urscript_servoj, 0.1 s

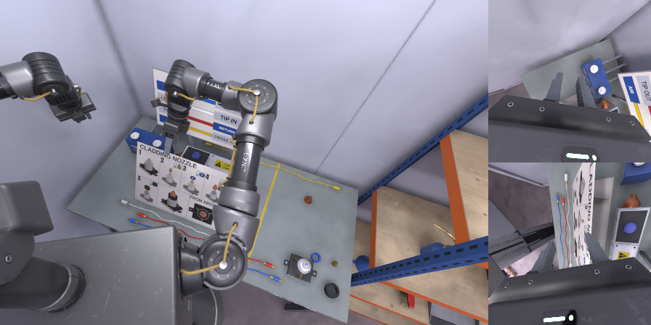R joints 110 25 -106 91 -70 40 -88, 512 -130 359, -27 32 -91, 88 -29 -37, 57. L joints 113 14 -106 84 -84 -1 4, 648 172 386, 38 18 -91, 44 -90 0, 27. Torso joints 889. Base. Camera -24 -244 1063, 52 -17 -84, -17 -98 9
servoj([1.9216, 0.4389, -1.8440, 1.5953, -1.2170, 0.6974, -1.5362]) # right
rq_move(123) # right
servoj([1.9743, 0.2358, -1.8575, 1.4591, -1.4617, -0.0232, 0.0728]) # left
rq_move(193) # left
set_torso([0.889])
set_base([0.000, 0.000, 0.0000])

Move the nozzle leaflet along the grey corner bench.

servoj([1.9271, 0.3572, -2.0477, 1.3929, -1.2382, 0.8530, -1.6481]) # right
servoj([1.9747, 0.2351, -1.8576, 1.4573, -1.4621, -0.0218, 0.0716]) # left
set_base([0.000, 0.000, 0.0004])
